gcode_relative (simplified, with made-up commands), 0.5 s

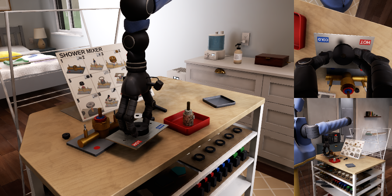R 645 91 73, 1 1 -100, 6 100 1, 57, tips 0 -40 176, 15 39 178, -15 40 178. Camera 233 694 420, 50 -80 -33, -85 -52 -4

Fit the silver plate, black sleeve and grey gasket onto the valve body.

G91 G1 X65.0 Y7.6 Z75.8 A-0.1 B0.4 C-0.5 S42.3
